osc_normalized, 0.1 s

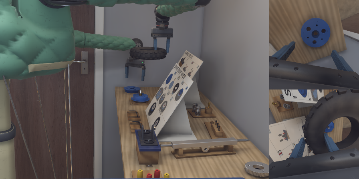R 820 191 312, 1 -1 -100, -90 44 -1, 56. L 889 533 86, 0 0 -100, -40 92 0, 110. Base. Camera -412 -1347 591, 55 80 -25, 83 -56 3

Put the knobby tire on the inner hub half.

[0.018, 0.041, -0.138, -0.003, 0.000, -0.011, 0.17, 0.000, 0.000, 0.000, 0.000, 0.000, 0.000, -1.00, 0.000, 0.000, 0.000]
